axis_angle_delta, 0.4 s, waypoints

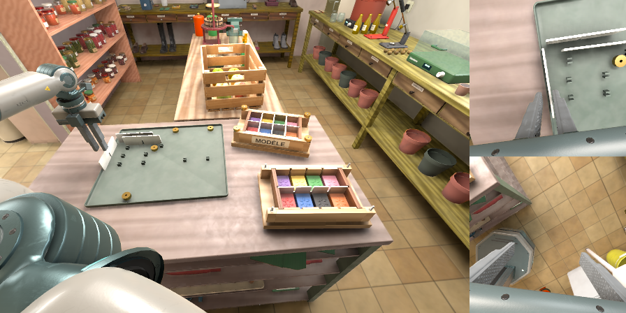R 432 -378 1031, 0 0 -100, 0 -100 0, 128. L 308 775 915, 0 0 -100, 64 -77 0, 20. Base. Head 34 45. Camera 120 47 1427, 59 40 -70, 56 -83 0

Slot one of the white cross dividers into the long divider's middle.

right position: 0.0 0.0 0.0; rotation: 0.49 -0.87 0.07 0.1
left position: 0.2 -0.4 -3.8; rotation: 0.79 -0.34 -0.50 0.1
base: 0.0 0.0 0.0
